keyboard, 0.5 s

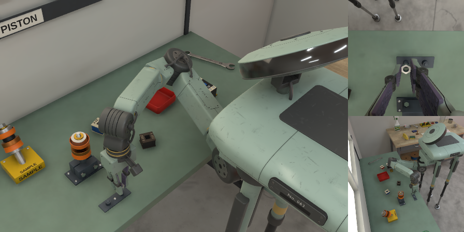R -114 923 687, 0 100 -1, -70 -1 -71, 18. Base. Camera 978, 3 69 73, 100 -4 0

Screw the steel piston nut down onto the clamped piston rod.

> a11 r57 w7 q5 x8
